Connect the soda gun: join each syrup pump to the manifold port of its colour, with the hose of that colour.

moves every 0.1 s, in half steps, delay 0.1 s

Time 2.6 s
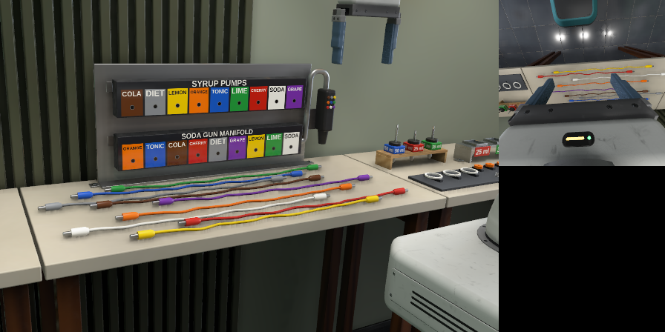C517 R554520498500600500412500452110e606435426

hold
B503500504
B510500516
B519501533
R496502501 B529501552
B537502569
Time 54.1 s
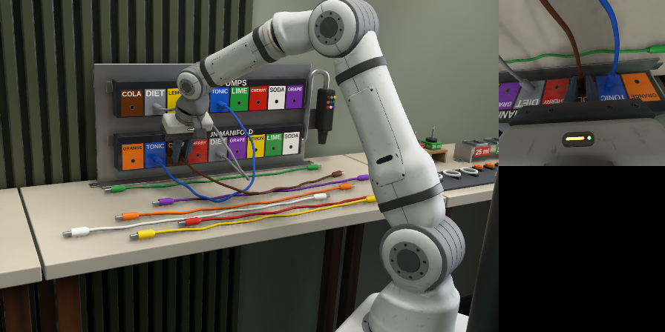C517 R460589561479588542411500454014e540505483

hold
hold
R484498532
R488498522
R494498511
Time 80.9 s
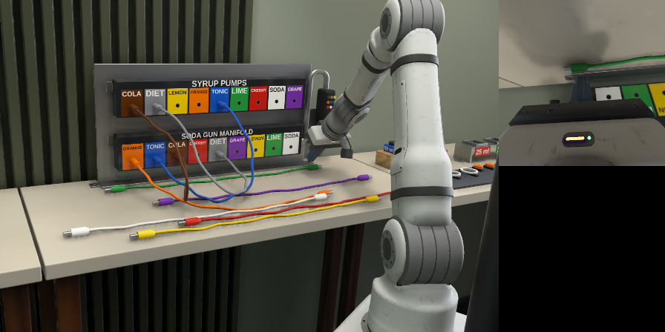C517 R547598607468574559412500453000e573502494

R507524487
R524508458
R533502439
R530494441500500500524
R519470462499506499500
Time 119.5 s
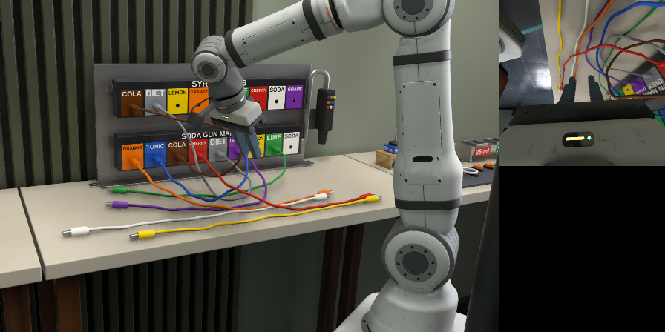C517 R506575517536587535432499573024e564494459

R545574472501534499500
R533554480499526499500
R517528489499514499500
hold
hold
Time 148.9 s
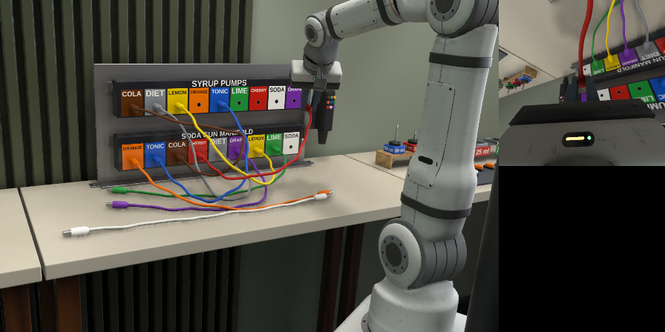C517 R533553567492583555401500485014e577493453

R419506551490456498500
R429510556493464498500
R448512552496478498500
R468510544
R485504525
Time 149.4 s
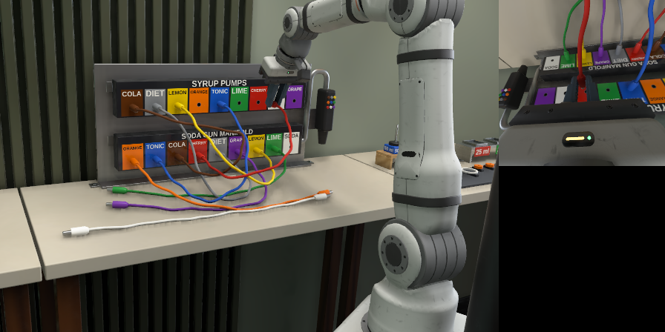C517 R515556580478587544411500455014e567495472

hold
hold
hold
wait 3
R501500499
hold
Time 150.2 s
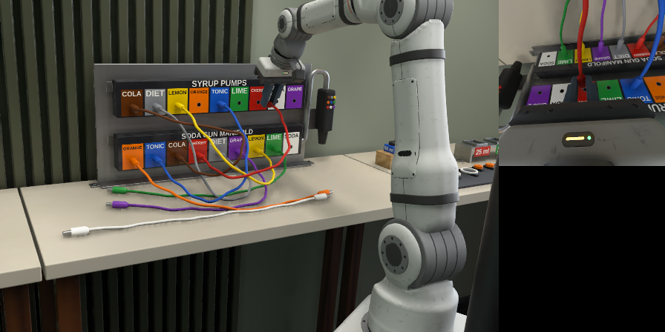C517 R514556582478587545411500455014e567495473

hold
hold
R497500503
R493500507499498499500
R491502508
R493502510497498500500
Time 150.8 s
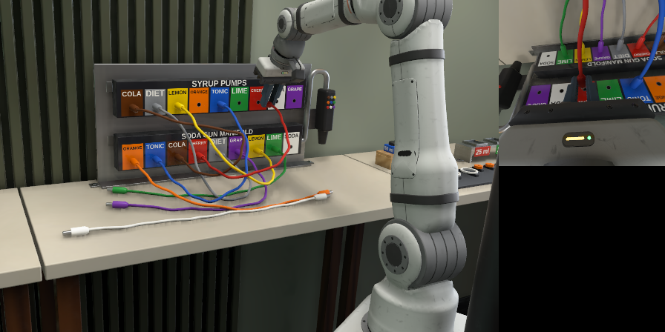C517 R513556583478587544411501455014e567496474

R493500513
R491500517
R490500518
R490498521
R491498525
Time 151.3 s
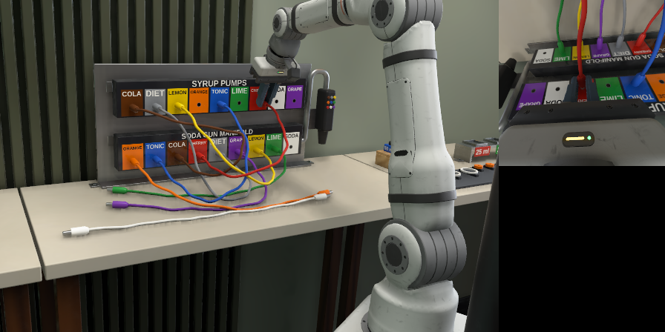C517 R511556586478588542411500454014e564497478

R489498529
R485500534
R483500538507502502500
R486500535
hold
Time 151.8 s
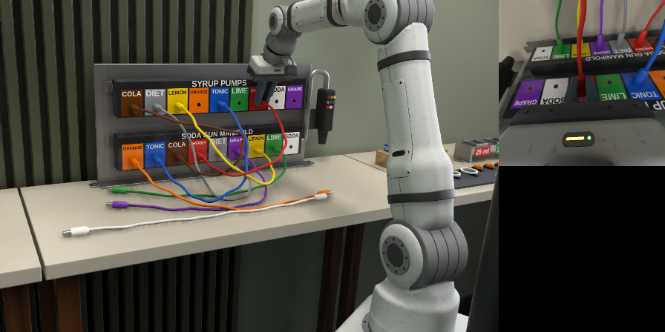C517 R510556588479589540411500454014e562499483

hold
R488500531
R492500521
R498500510
R503498503
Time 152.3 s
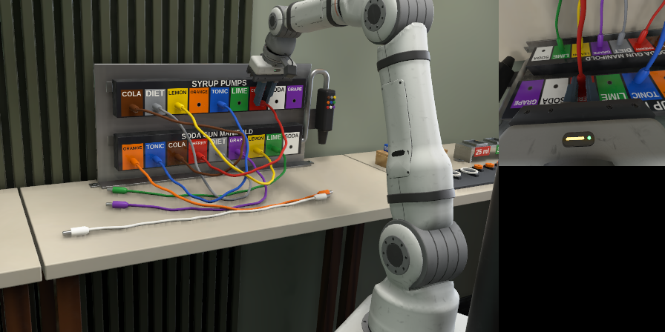C517 R510556589479589541411500454014e563498481

R506498497
R504498496
hold
hold
R501498499500500500500
hold
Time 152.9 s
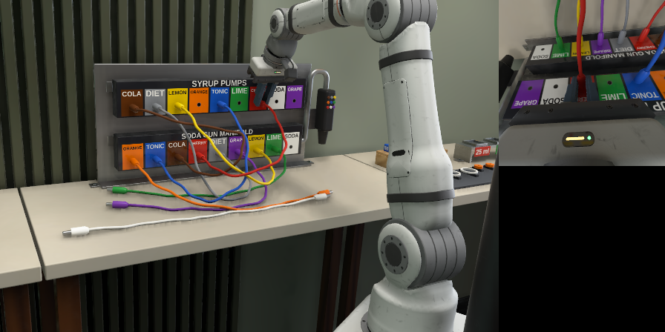C517 R510557589478587543411500454014e564497480

hold
hold
R500500500
hold
hold
hold
R500500500500500500510
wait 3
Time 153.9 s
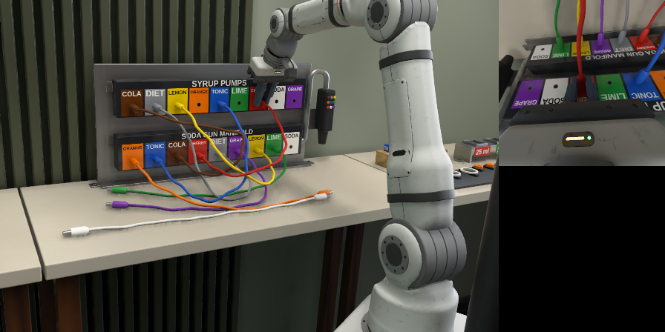C517 R510557589478587543411500454019e563498480

hold
hold
R503492494
R512466481500502500500
R525446463500508500500
R538458444500524500500
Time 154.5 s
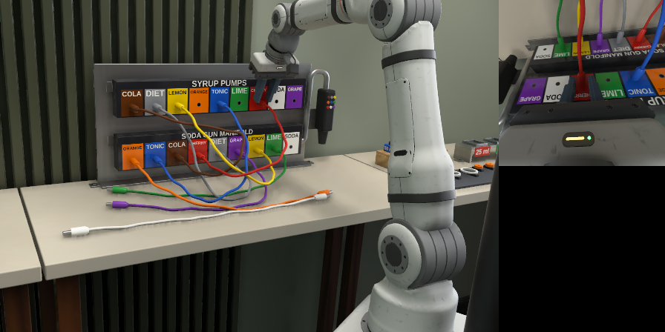C517 R511552586478587543411500455024e564497478

R549484432500540500500
R553502428500550500500
R554514432500554500500
R553526439501554499500
R552534445501554499500
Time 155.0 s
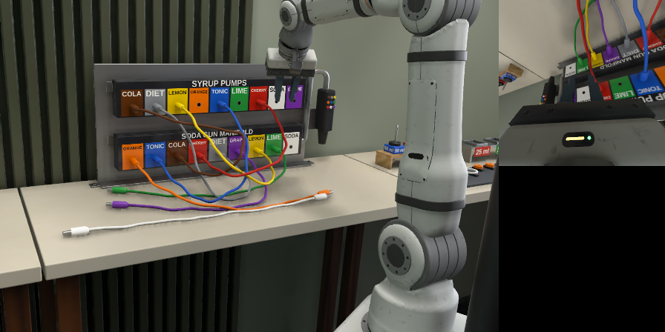C517 R526552567500587549400500499024e574493458

R551542452500554500500
R551550458500554500500
R548556463500554500500
R549562467500556500500
R547568472501556499500
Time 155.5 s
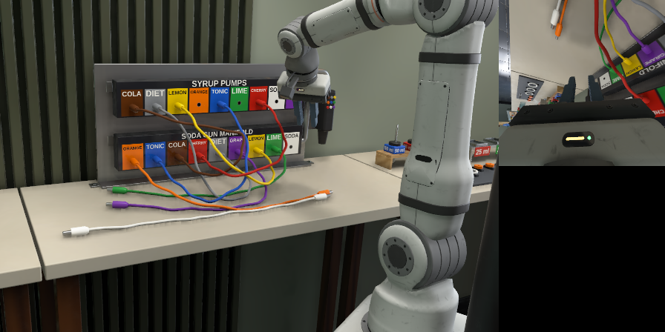C517 R540566555523587544412500548024e576493454

R546572473501554499500
R545582474500552500500
R540590478500546500500
R526584487500530500500
R513566493500514500500
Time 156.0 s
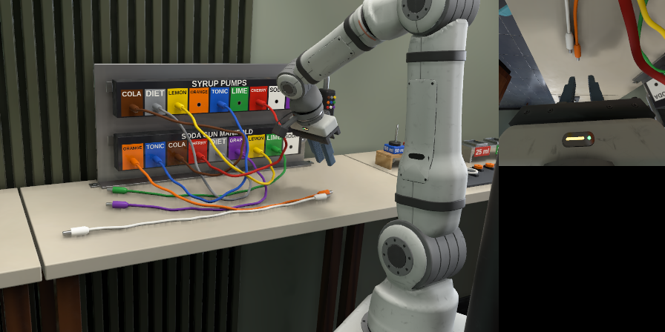C517 R551588550540586531440500580024e571493462

R503538497
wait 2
R500498500
hold
R501504501
R510522507
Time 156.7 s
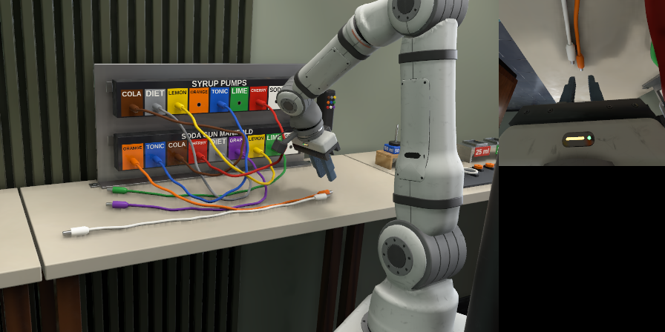C517 R551593549541586530441500581024e569494465

R517540512
R515544510
R508538506
R501524501
R496512498
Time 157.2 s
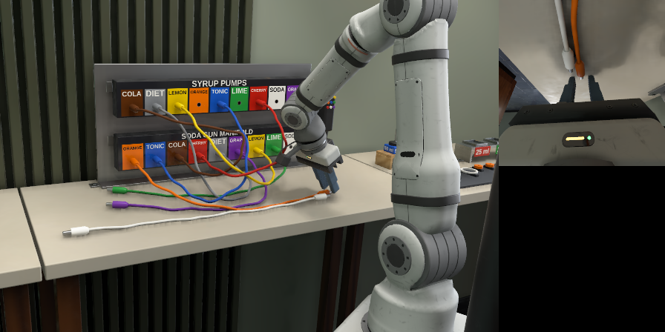C517 R554602552541586530441500581024e567495471

R489504491
R481502485
R479500484
R482500487
R490500493
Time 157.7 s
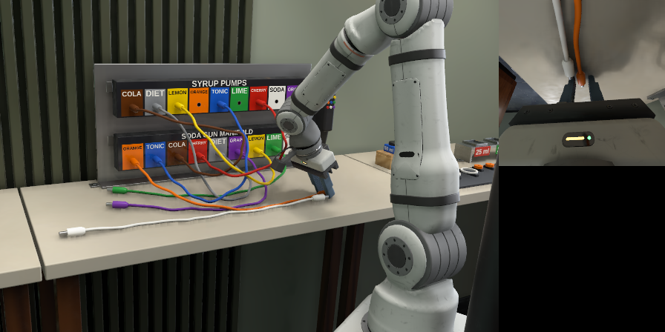C517 R551603549541586530441500581024e566495470

hold
R500500500500500500476
hold
hold
hold
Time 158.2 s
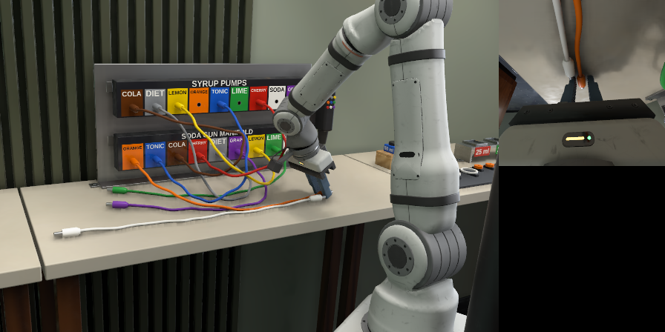C517 R549603548541586530441500581017e565495470

hold
hold
R505468490500496500500
R511436476500488500500
R517418448501474501500
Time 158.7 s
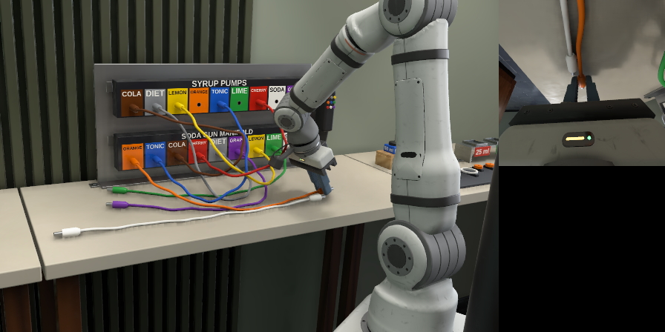C517 R550599547540586531439500579014e567494468

R515418428501462499500
R481416430503454497500
R436418447502450496500
R405422463503452494500
R392426473506454495500
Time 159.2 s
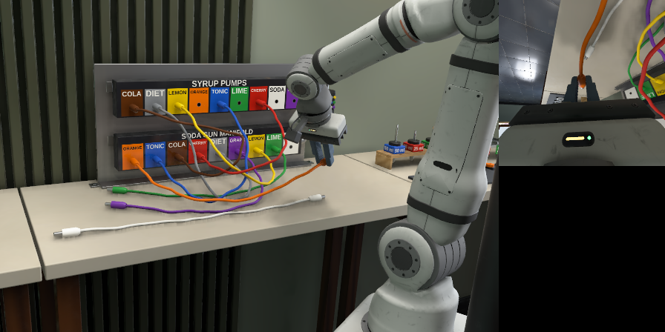C517 R543576531527585546413500550014e587494442

R386426478506454497500
R383428484507454499500
R380434498506450500500
R375444519501448501500
R380460548497448500500
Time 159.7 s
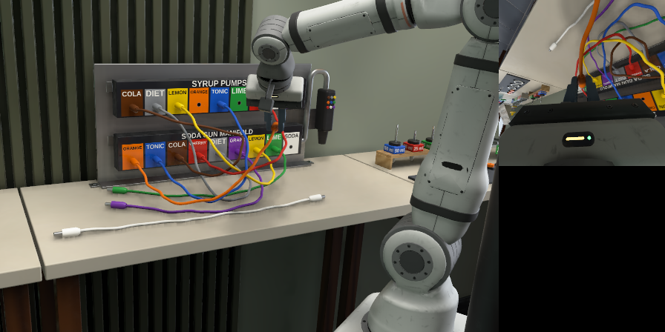C517 R510556527502581558400500504014e587493446

R388478573494448500500
R400494592492450500500
R411504601490454498500
R422510601490462498500
R434512596493470498500
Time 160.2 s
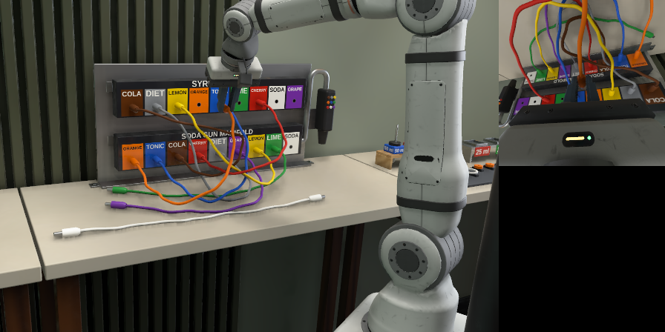C517 R484554550481586547408501461014e566494462

R450512578497482500500
R466512560
R482508533
R494504511500500500500
hold
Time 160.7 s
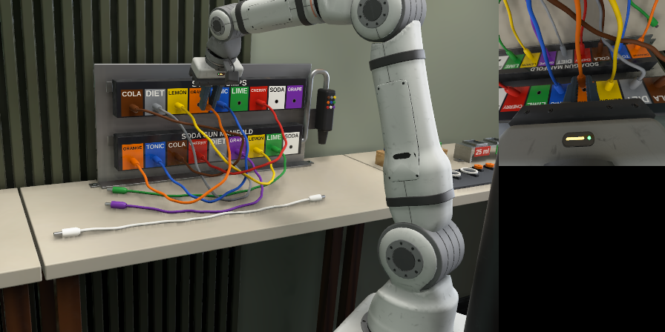C517 R476556563477587545411500454014e557497472

R500500500
hold
hold
R496500507
R490500512
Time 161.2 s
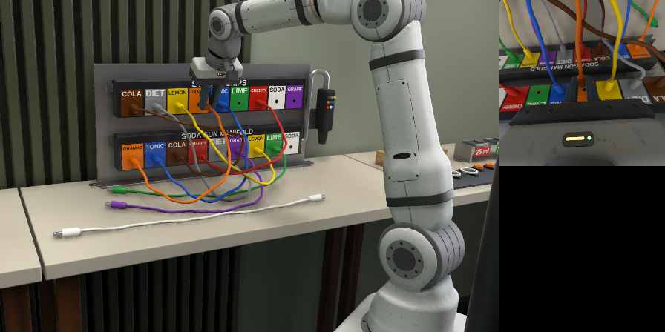C517 R476556563477587545411501454014e556497472

R488500517
R491500517
R492500518
R490500521
R488498525
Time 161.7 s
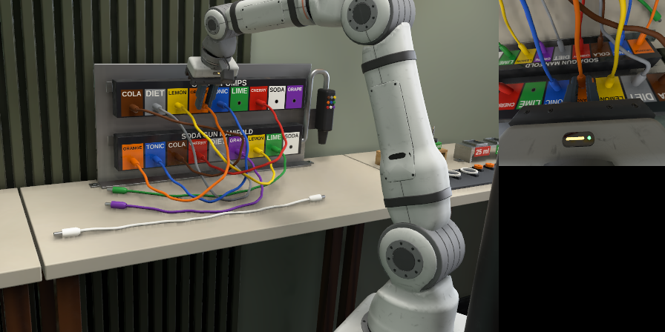C517 R473556567478587543411501454014e552499477

R486498532
R485498534
R482500539
R482500539
R482500539
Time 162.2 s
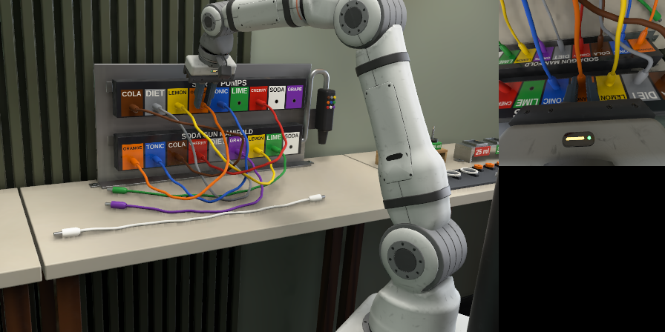C517 R473556568480589541411501454015e550500479

R483500538
R485500534
R492500521
R498500507
R501500499
